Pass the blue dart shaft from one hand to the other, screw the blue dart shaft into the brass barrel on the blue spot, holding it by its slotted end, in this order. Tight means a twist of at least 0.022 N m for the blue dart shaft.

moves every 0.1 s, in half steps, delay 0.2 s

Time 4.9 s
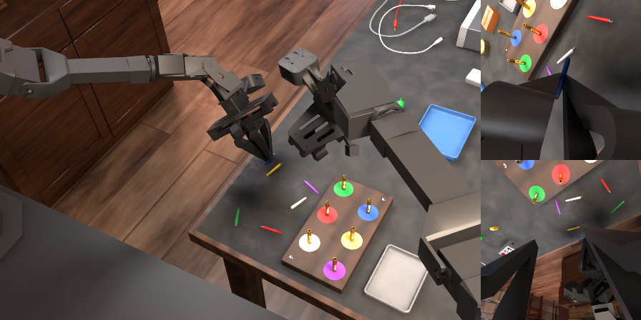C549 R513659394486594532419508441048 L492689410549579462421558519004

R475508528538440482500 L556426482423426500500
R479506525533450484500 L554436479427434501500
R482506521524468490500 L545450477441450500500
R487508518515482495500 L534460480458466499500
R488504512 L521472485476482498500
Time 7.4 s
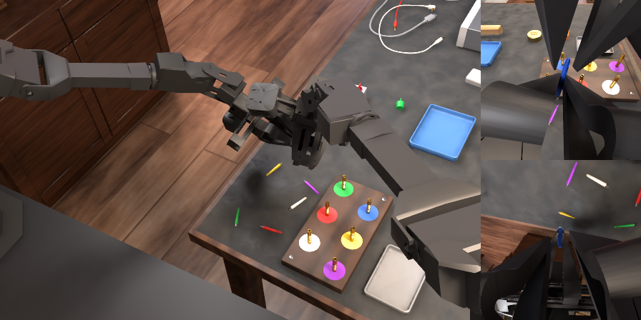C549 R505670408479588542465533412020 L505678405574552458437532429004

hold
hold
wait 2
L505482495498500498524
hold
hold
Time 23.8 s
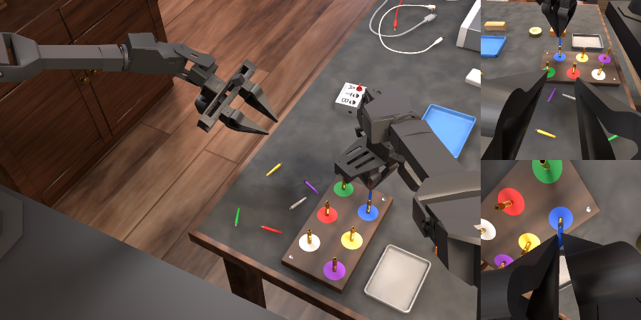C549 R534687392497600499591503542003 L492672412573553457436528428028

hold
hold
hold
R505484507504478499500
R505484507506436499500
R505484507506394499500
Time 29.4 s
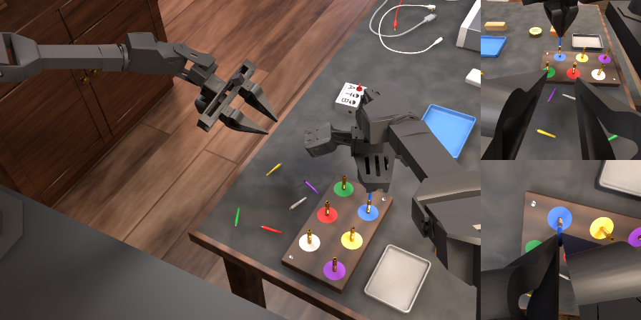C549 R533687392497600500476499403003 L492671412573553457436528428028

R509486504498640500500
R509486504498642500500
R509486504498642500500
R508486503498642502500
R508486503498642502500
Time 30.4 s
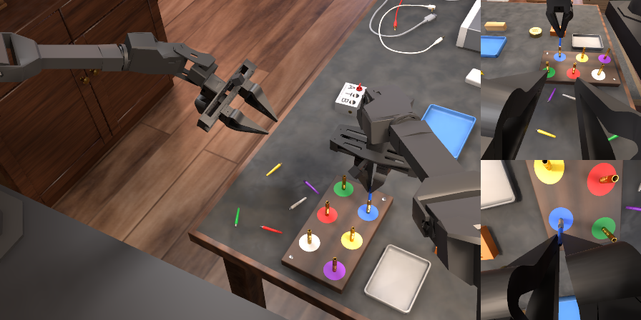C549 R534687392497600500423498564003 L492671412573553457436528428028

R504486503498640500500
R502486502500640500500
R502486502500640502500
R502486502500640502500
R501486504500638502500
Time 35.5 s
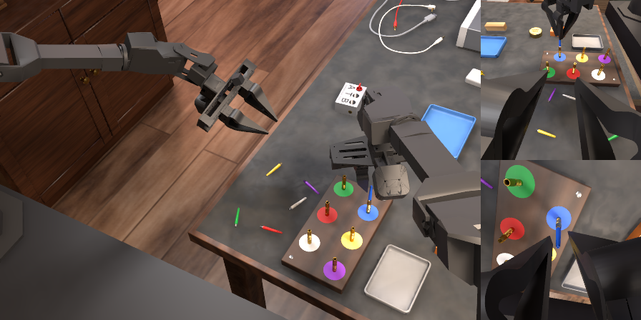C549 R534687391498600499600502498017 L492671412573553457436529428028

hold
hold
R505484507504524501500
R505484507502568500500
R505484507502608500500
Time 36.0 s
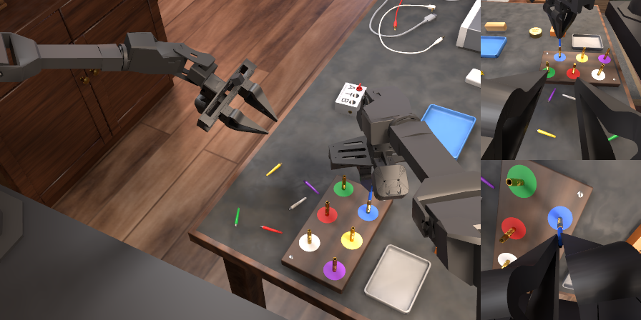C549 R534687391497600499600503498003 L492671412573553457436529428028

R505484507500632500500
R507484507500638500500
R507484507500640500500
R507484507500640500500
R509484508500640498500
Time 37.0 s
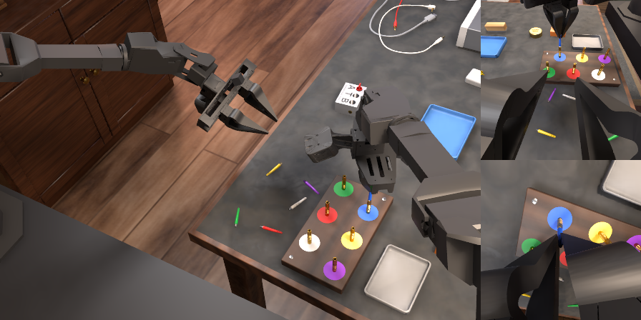C549 R533687392497600500476499403003 L492671412573553457436529428028

R509486504498642500500
R509486504498640500500
R508486503498640502500
R508486503498642502500
R506486503498642502500
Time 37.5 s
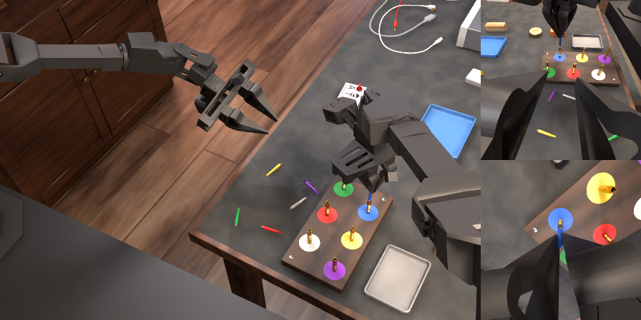C549 R534687392497600500409498459003 L492671412573553457436529428028

R506484503498642502500
R506484503498642502500
R506484503498640502500
R505484505498640500500
R505484505498640500500
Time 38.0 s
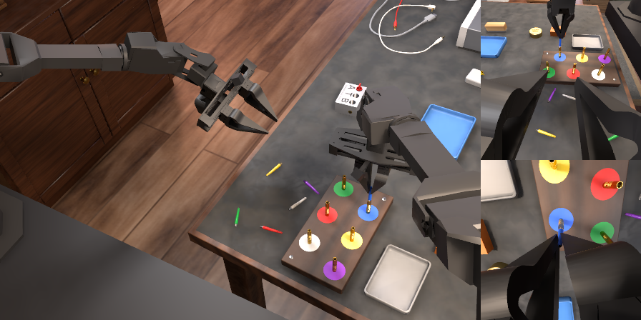C549 R534687392497600500417498556003 L492671412573553457436529428028

R505484505498640500500
R505484505500640500500
R505484505500640500500
R505484505500642500500
R503484505500640500500
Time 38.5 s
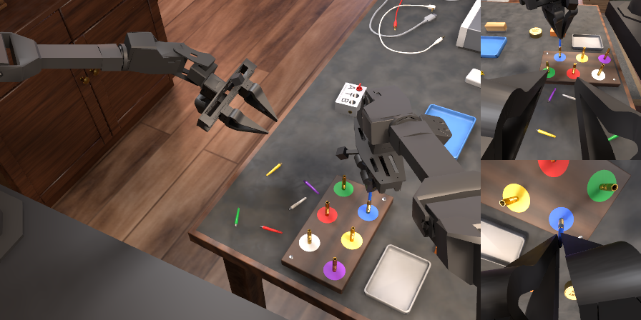C549 R534687392497600500503501600003 L492671412573553457436529428028

R503484505500640500500
R503484505500640500500
R503484507502616500514
R503484507502574500500
hold
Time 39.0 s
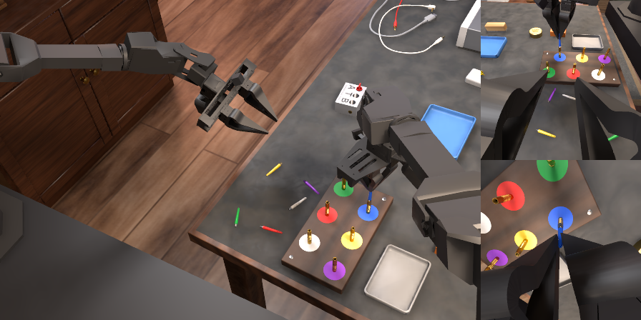C549 R534687391497600499586503550003 L492671412573553457436529428028

hold
R503484507506480501500
R503484507506436501500
R503484507508394499500
R503484507508372499500
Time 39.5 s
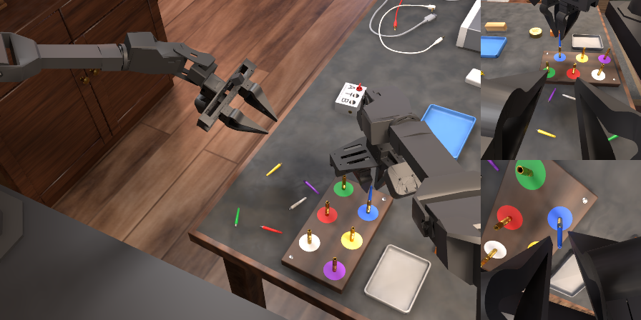C549 R534687391497600499597503523017 L492671412573553457436529428028

R503484507508364499500
R503486507508362501500
R503486507508360501500
R503486507508362501500
R503484507508362499500
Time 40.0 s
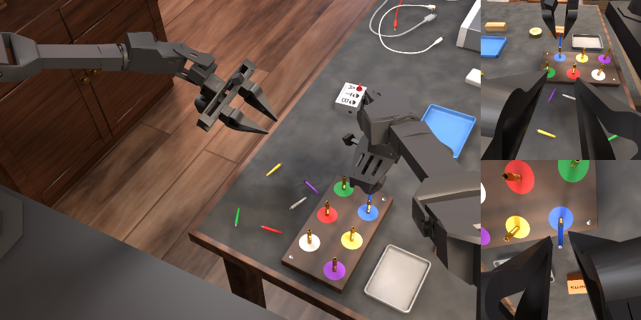C549 R534687392498600499545502589017 L492671412573553457436529428028

R503484507508362499500
R503486507508362499500
R503486507508360499500
R503486507508362499500
R503486507508362499500
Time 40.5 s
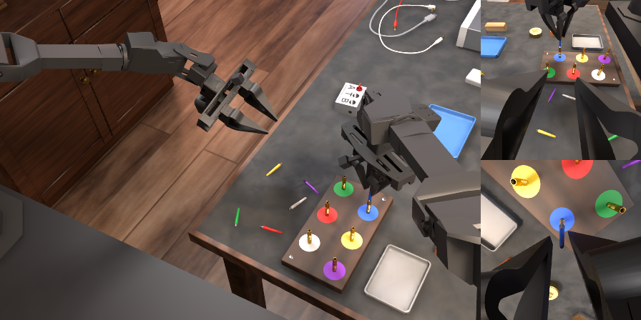C549 R534687392497600499449499586017 L492671412573553457436529428028

R503486507508360499500
R503486505508360499500
R503486505508360499500
R503486505508362499500
R503484507508362499500
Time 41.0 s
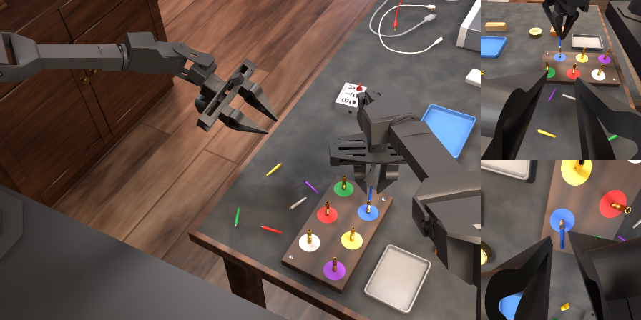C549 R534688392498600500400498502017 L492671412573553457436529428028

R503484507508362499500
R503484507508362499500
R503484507508362499500
R503484507508362499500
R503484505508362499500
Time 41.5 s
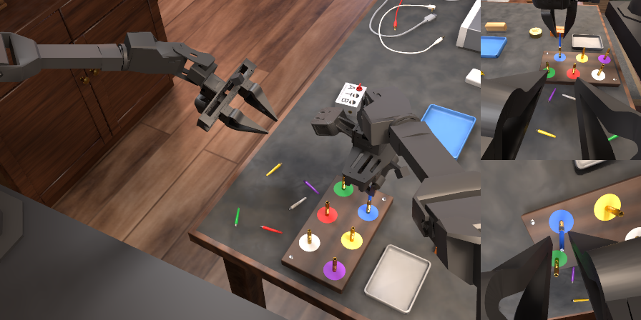C549 R534688392497600500453498412017 L492671412573553457436529428028

R503484505508362499500
R503484505508360499500
R501482506508360499500
R501482506508360499500
R501482506508362501500
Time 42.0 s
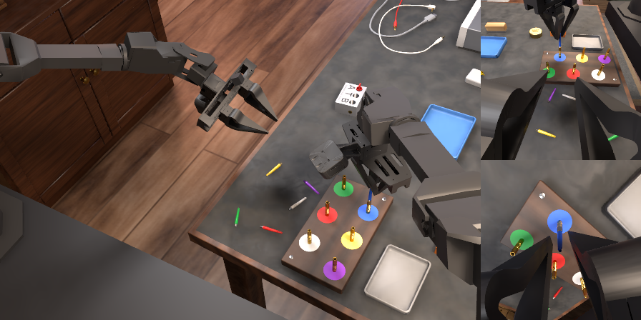C549 R534688392498600499541501409017 L492671412573553457436529428028

R501482506508362501500
R501482506506386501500
R503482507506428501500
hold
hold
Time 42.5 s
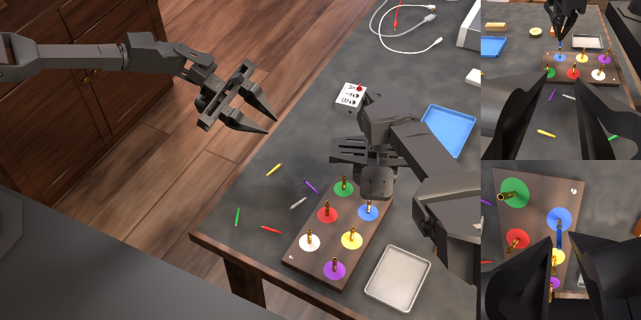C549 R534688391497600499599503490017 L492671412573553457436529428028

hold
hold
R503482509506500501483
hold
hold
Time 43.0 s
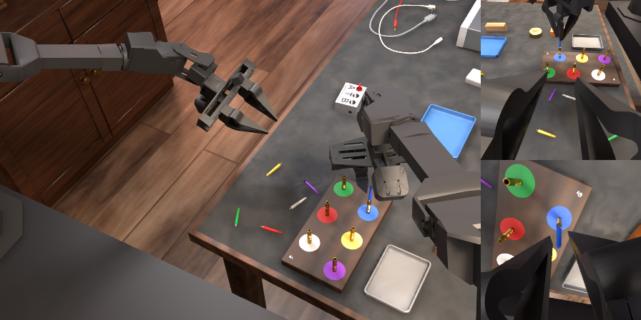C549 R534688391497600499600503498017 L492671412573553457436529428028

hold
R505482509504524499500
R505482509504566499500
R505482509502608500500
R505482509502630500500
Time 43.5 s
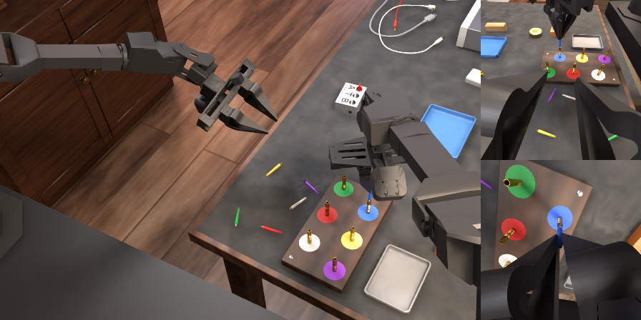C549 R534688391497600499600503491003 L492671412573553457436529428028

R506482509502638500500
R506482509500640498500
R508482510500642498500
R509484508500642498500
R511484508500640498500
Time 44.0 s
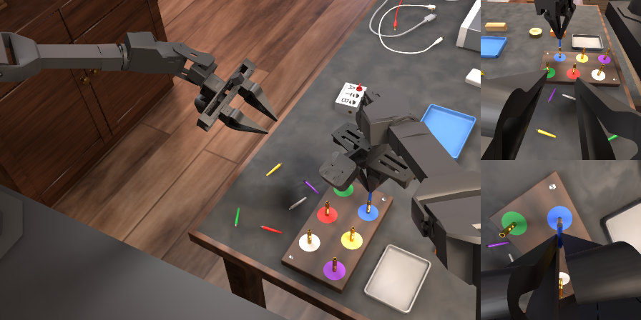C549 R533688391497600499553501415003 L492671412573553457436529428028

R511482506500640498500
R511482506500640500500
R511484504498642500500
R511484504498640500500
R509484504498642500500
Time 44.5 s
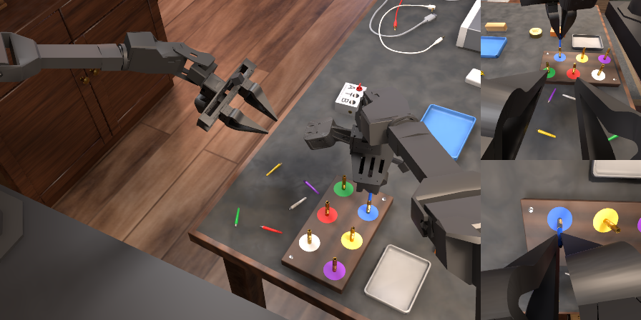C549 R533688392497600500457499410003 L492671412573553457436529428028

R509484504498642500500
R508484503498642500500
R508484501498640502500
R508484501498640502500
R506484501498640502500
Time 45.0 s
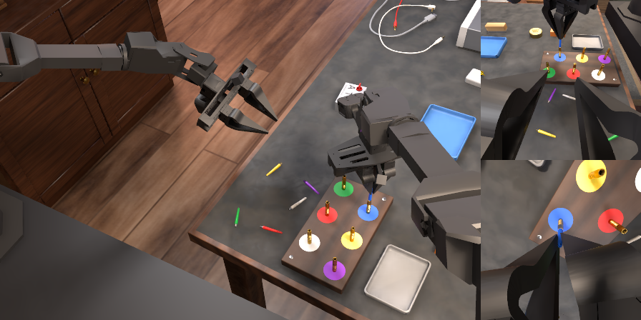C549 R534688392497600500401497489003 L492671412573553457436529428028

R506484501498640502500
R504484503498642502500
R504484503498642502500
R504484503498642502500
R504484503498640500500
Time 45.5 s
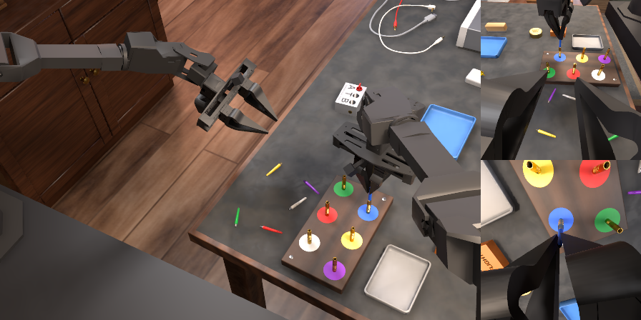C549 R534688392497600500437498578003 L492671412573553457436529428028

R503484505500640500500
R501484504500640500500
R501484504500640500500
R501484506500640500500
R501484506500640500500
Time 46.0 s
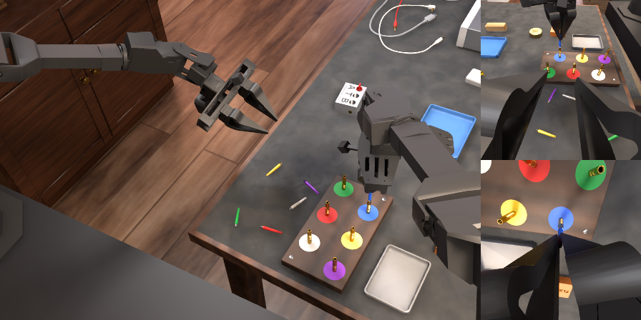C549 R534688392497600499543502590003 L492671412573553457436529428028

R501484506500640500500
R503484509502616500514
R503484509504572501500
hold
hold
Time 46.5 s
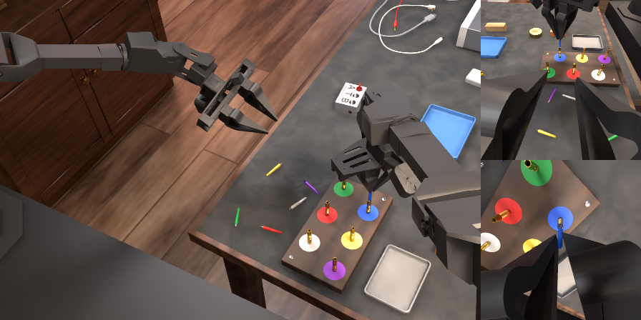C549 R534688391497600499597503525017 L492671412573553457436529428028

R503484507504482501500
R503484507506438501500
R503484507506398499500
R503484507508374499500
R503484507508368499500
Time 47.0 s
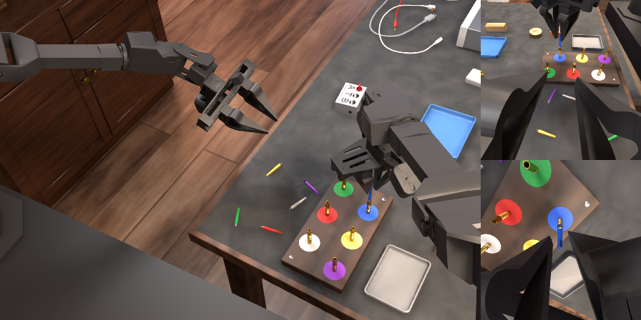C549 R534688391497600499592503540017 L492671412573553457436529428028

R503484507508366501500
R503484507508366501500
R503484507508364501500
R503484507508364499500
R503484507508364499500
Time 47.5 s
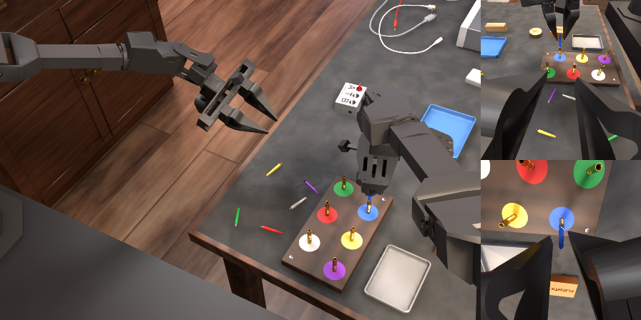C549 R534688391497600499520501598017 L492671412573553457436529428028

R503484507508366499500
R503484507508366499500
R503484507508364501500
R503484507508364501500
R503484507508364501500
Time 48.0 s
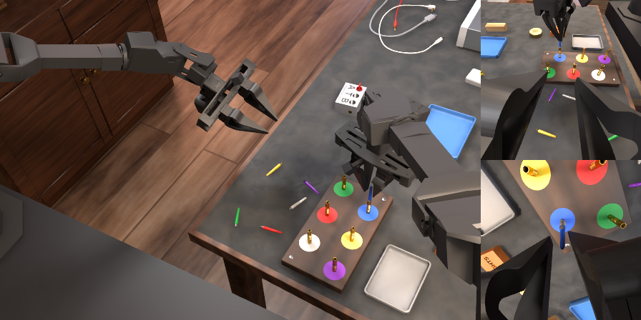C549 R534688391498600499430499571017 L492671412573553457436529428028

R503484507508366499500
R503484507508366499500
R503484507508366499500
R503482507508366499500
R503482507508366501500
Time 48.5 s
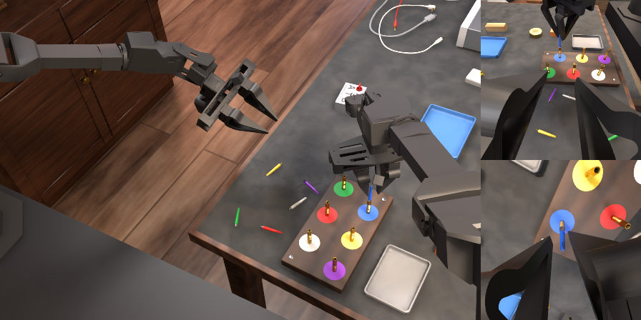C549 R534688391497600499402497481017 L492671412573553457436529428028

R503482507508364501500
R503484507508364501500
R503484507508366499500
R503484507508366499500
R503484507508366499500
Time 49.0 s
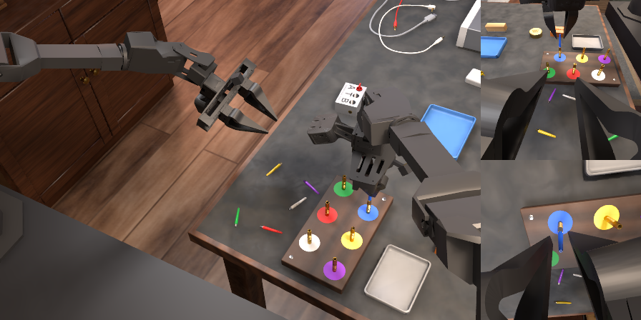C549 R534688391497600499471498404017 L492671412573553457436529428028

R503484507508364501500
R501484506508364501500
R501482506508364501500
R503482507508366501500
R501482506508366501500
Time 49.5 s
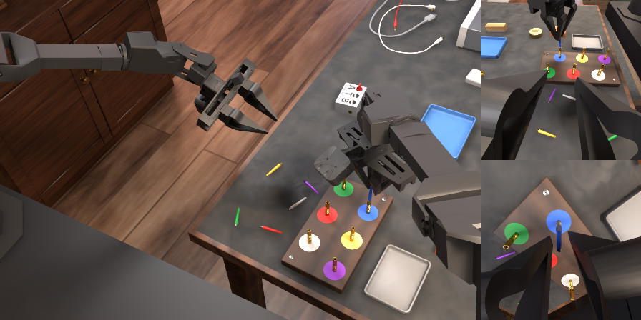C549 R534688391498600499564501423017 L492671412573553457436529428028

R501482506508388501500
R501482506508430501500
hold
hold
R503482507
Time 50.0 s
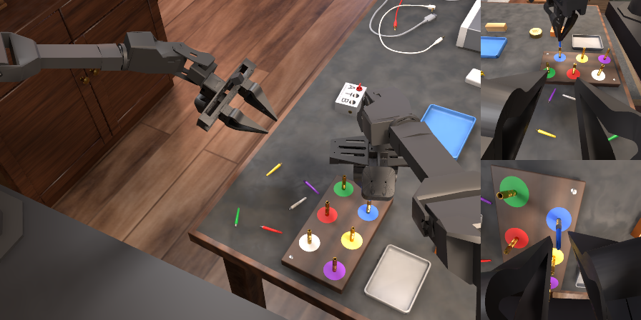C549 R534688391497600499598502481017 L492671412573553457436529428028

hold
hold
R503482507504500501483
hold
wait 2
R505482507504524499500
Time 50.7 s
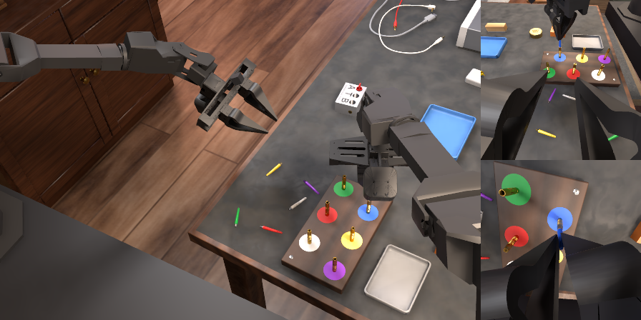C549 R534688391497600499598503482003 L492671412573553457436529428028

R505482507502568500500
R505482507502608500500
R507482507500632500500
R507482507500640500500
R507484507500642500500
